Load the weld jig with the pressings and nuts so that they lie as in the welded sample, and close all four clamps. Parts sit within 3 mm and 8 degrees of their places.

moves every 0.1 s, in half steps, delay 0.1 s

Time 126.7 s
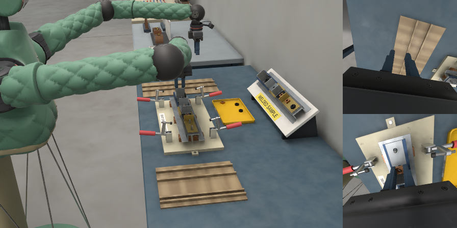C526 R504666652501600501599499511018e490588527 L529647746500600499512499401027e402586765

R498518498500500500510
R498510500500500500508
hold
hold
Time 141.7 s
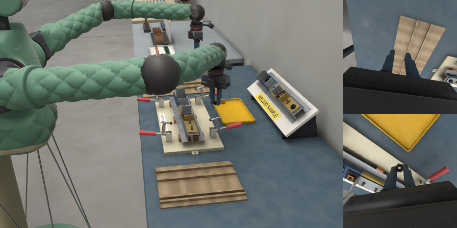C526 R539662607501600501584500446017e486586495 L529647746500600499512499401027e402586765

R440494408498490502500
R441492406498490502500
R441492404500490502500
R441494404500490500500
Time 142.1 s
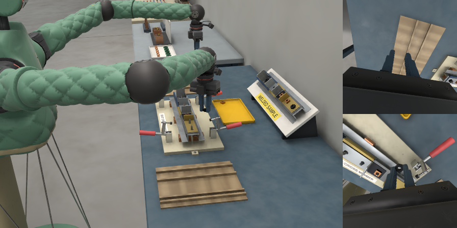C526 R525660585501600500588500453017e477583468 L529647746500600499512499401027e402586765

R444498409500490500500
R449500417500490502500e464508433
R461506437500492502500e473508455
R474512463
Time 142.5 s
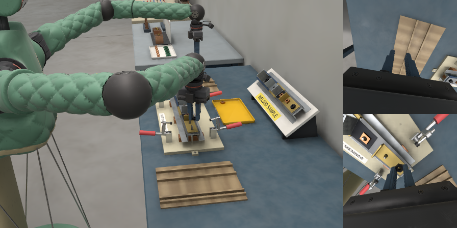C526 R515661568501600500591500460017e468584452 L529647746500600499512499401027e402586765

R488510482
R497502494
hold
R498498498500498500500
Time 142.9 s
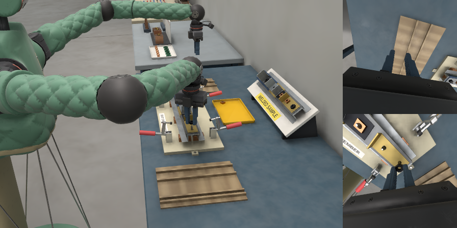C526 R514662566500600500592500460017e466585450 L529647746500600499512499401027e402586765

hold
hold
R498504498
R498512498
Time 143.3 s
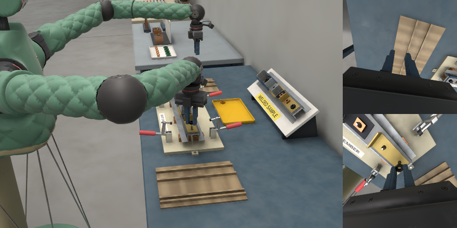C526 R514662566500600500592500461017e466585450 L529647746500600499512499401027e402586765

R498516498
R498516498
R496518498
R496518498500500500510
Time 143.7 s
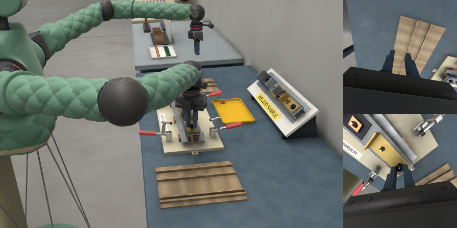C526 R514666566500600500592500461017e467586450 L529647746500600499512499401027e402586765

R498510498500500500509
hold
hold
hold
hold
